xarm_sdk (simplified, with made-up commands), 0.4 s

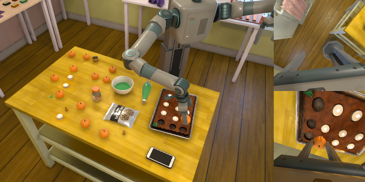R 676 -325 57, 13 23 -97, -87 50 0, 55. L 429 325 323, 0 0 -100, 0 -100 0, 128. Base. Camera 1334 -868 1075, -67 24 -71, 32 95 2
right.set_servo_cartesian([676.2, -324.5, 56.6, 180.0, 15.0, -119.8])
right.set_gripper_position(365)
left.set_servo_cartesian([429.0, 324.8, 323.1, -180.0, 0.1, 0.0])
left.set_gripper_position(850)
base.move(0.0, 0.0, 0.0)

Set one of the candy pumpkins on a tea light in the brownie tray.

right.set_servo_cartesian([675.8, -324.3, 42.8, 180.0, 15.1, -119.8])
right.set_gripper_position(350)
left.set_servo_cartesian([429.0, 324.6, 323.2, -179.9, 0.1, 0.0])
base.move(-0.1, 0.1, 0.0)
